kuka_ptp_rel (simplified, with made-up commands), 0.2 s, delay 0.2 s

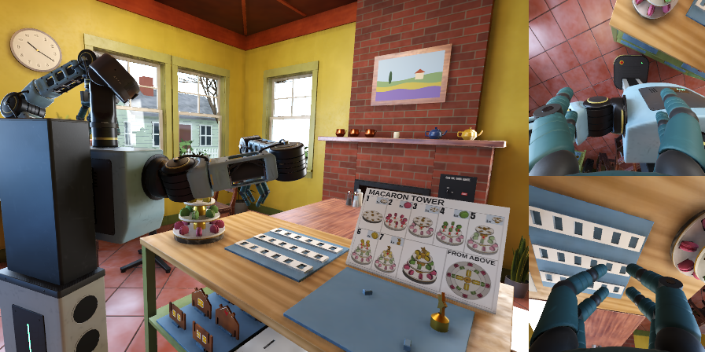R joints 115 67 -103 114 -86 89 144, 466 -272 200, 18 -3 -98, 12 99 -1, 24, tips 19 -20 131, 19 20 131, -19 20 131, -19 -20 131. L joints 170 53 -98 115 -18 115 -13, 183 190 451, -1 -1 -100, 0 -100 1, 112, tips 19 66 131, 19 -66 131, -19 -66 131, -19 66 131. Torso joints 627. Base. Camera -508 -661 451, 93 34 -14, 35 -94 3

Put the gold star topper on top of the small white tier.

R: PTP_REL {A1 -0.09, A2 -1.23, A3 0.00, A4 -0.52, A5 0.07, A6 0.07, A7 0.62}
R: GRIP(24.0)
L: PTP_REL {A1 -0.33, A2 1.24, A3 -0.27, A4 0.32, A5 -0.62, A6 0.48, A7 -0.55}
SET_base({forward -15.6, left -39.2, turn_left -0.09})
